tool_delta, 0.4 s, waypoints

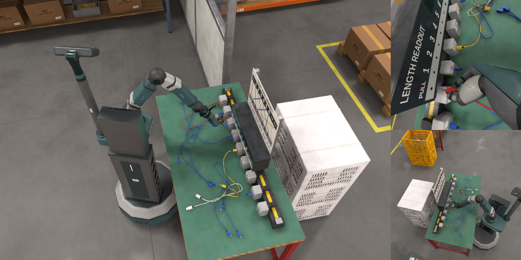R 150 1722 1397, 69 45 57, 13 70 -70, 2, tips 17 35 124, 16 59 126, 7 45 62. Base. Camera 1874, -2 80 60, 100 2 0

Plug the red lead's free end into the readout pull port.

R502500503504506494498t502514496i503485495m500500501 B500500500
